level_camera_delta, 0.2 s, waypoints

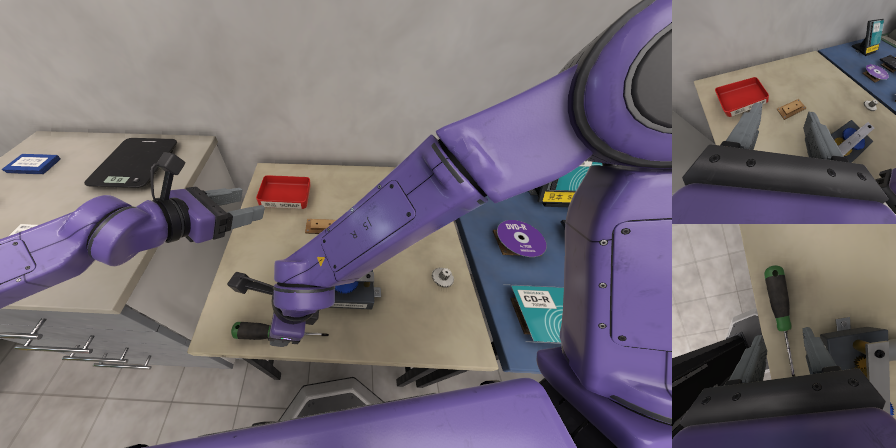R -106 505 146, -31 95 1, 4 0 100, 52. L -178 369 338, 57 48 67, 76 2 -66, 60. Base. Head -8 52. Camera 575, 0 79 62, 100 0 0

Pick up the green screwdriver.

R500501500500501500500 L514504500500504498500 B500500500
